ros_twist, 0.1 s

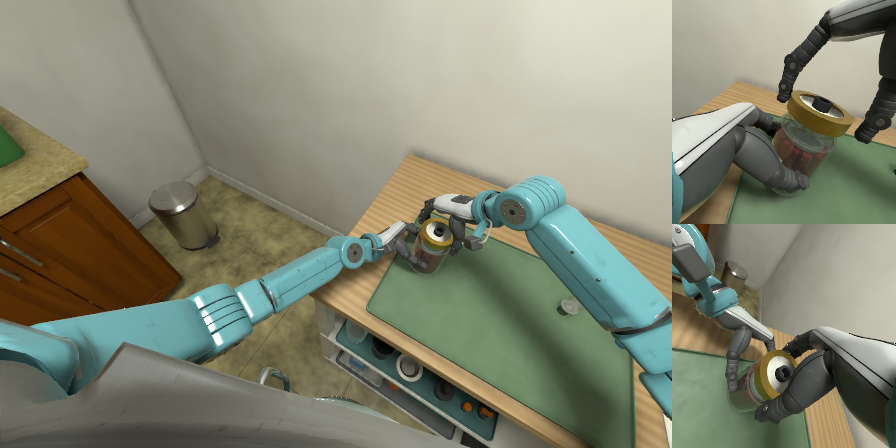R 516 -113 139, -1 -2 -100, 77 64 -2, 85, tips 15 -4 124, 24 97 126, 6 97 125. L 518 -96 61, 1 -87 -50, -100 -1 1, 71, tips 15 -6 125, 21 -94 128, 4 -90 125. Base. Camera 109 19 642, 59 15 -79, 25 -97 0

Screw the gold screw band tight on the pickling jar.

right_twist: {linear: {x: 0.000, y: -0.002, z: -0.005}, angular: {x: 0.01, y: -0.01, z: 1.85}}
right_gripper: {position: 0.085}
right_thumb: {thumb_x: 0.000, thumb_y: 0.000, thumb_z: 0.000}
right_index: {index_x: 0.000, index_y: 0.000, index_z: 0.000}
right_middle: {middle_x: 0.000, middle_y: 0.000, middle_z: 0.000}
left_twist: {linear: {x: 0.000, y: 0.000, z: 0.000}, angular: {x: 0.00, y: 0.00, z: 0.00}}
left_gripper: {position: 0.057}
left_thumb: {thumb_x: 0.000, thumb_y: 0.000, thumb_z: 0.000}
left_index: {index_x: 0.000, index_y: 0.000, index_z: 0.000}
left_middle: {middle_x: 0.000, middle_y: 0.000, middle_z: 0.000}
cmd_vel: {linear: {x: 0.000, y: 0.000}, angular: {z: 0.00}}
